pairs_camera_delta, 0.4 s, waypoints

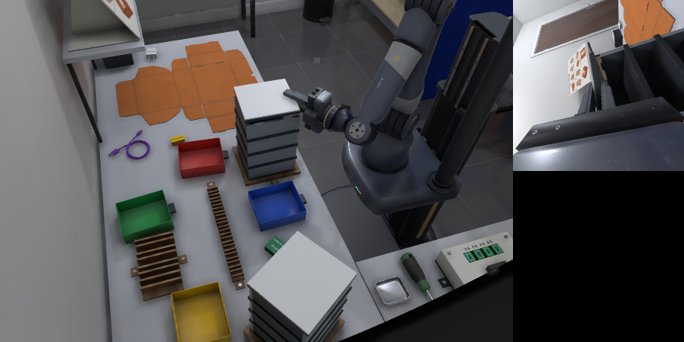R 87 -203 1139, -78 -46 41, 1 66 75, 13. Base. Camera 969, -1 -66 -76

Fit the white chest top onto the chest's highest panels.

position x=-1 y=+6 z=+2 rotation rx=+0.1 ry=-2.0 rz=-1.5 grip=-13
